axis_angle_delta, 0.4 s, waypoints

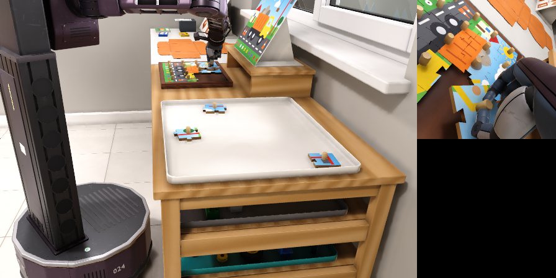R 519 -171 804, 0 -1 -100, 58 82 0, 3, tips 14 27 90, 15 47 92, 6 37 55, -8 34 50, -18 34 44. Base. Camera -456 -1192 1161, 62 65 -43, 73 -68 2

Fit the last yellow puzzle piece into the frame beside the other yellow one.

position: -0.3 2.4 -0.2; rotation: 0.01 -0.01 1.00 29.3; gripper: 0.0; thumb: 0.1 0.4 -0.2; index: 0.1 -0.4 -0.2; middle: 0.0 0.0 -0.1; ring: 0.0 0.1 -0.1; little: 0.0 0.0 0.0
base: 0.0 0.0 0.0
